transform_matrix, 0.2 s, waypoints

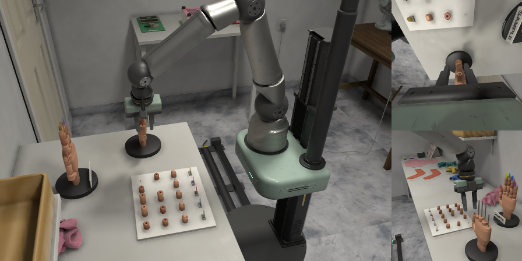R 485 -13 162, 0 -24 -97, 100 -1 0, 34. Camera 561 989 841, -20 -79 -58, -97 24 0
matrix: 0.010 1.000 0.000 0.485 0.972 -0.010 -0.236 -0.013 -0.236 0.003 -0.972 0.162; gripper: 0.034

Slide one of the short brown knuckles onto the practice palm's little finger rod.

matrix: 0.018 1.000 -0.004 0.479 0.988 -0.018 -0.155 0.023 -0.155 -0.001 -0.988 0.133
